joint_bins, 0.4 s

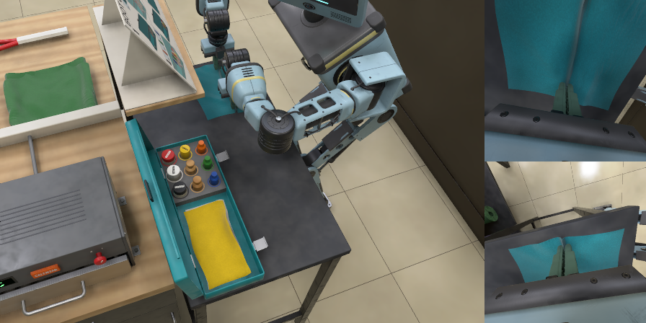R joints 131 49 -97 131 92 -85 -7, 395 -185 15, 0 0 -100, -100 2 0, 2. L joints 127 17 -93 114 92 -87 4, 404 12 14, 1 0 -100, -100 4 -1, 2. Torso joints 307. Base. Camera 834 1012 1278, -24 -50 -83, -93 37 5

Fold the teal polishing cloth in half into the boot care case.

145 128 134 126 149 121 125 7 137 128 141 126 142 117 127 7 127 128 128 128
